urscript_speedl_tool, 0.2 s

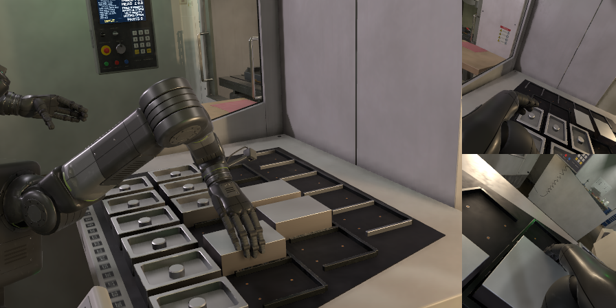R -6 507 1007, 5 99 -9, 46 -10 -88, 96, tips 16 -10 123, 21 114 119, 4 110 124, -13 110 120, -28 103 102. L -472 278 1366, 76 48 -43, -55 12 -83, 96, tips 15 12 123, 21 -106 124, 4 -106 125, -13 -107 122, -28 -104 102. Camera 1373, -2 29 96, 100 7 0

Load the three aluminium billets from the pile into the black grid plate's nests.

speedl(in_tool([-0.003, 0.002, -0.021, 0.00, 0.00, 0.00]), a=5) # right
rq_move(11) # right
set_thumb([0.000, 0.000, 0.000]) # right
set_index([0.000, 0.000, 0.000]) # right
set_middle([0.000, 0.000, 0.000]) # right
set_ring([0.000, 0.000, 0.000]) # right
set_little([0.000, 0.000, 0.000]) # right
speedl(in_tool([0.001, -0.002, 0.003, 0.00, 0.00, 0.00]), a=5) # left
rq_move(0) # left
set_thumb([0.000, 0.000, 0.000]) # left
set_index([0.000, 0.000, 0.000]) # left
set_middle([0.000, 0.000, 0.000]) # left
set_ring([0.000, 0.000, 0.000]) # left
set_little([0.000, 0.000, 0.000]) # left
